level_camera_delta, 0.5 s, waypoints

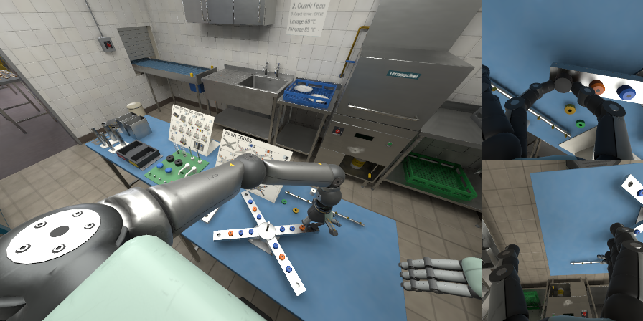R 449 451 50, 0 100 0, -86 0 50, 126, tips 0 -75 145, 23 74 147, 0 74 147, -23 74 147. L 322 700 322, 10 100 0, -99 10 -14, 22, tips 0 21 144, 23 -98 133, 0 -19 146, -23 -99 132. Base. Head 30 43. Camera 786, 0 69 73, 100 0 0

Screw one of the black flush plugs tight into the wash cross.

R500500500500500500500t500500500i500500500m500500500r500500500 L501500499500567500484t500485495i500512508m500520492r500509507 B500500500
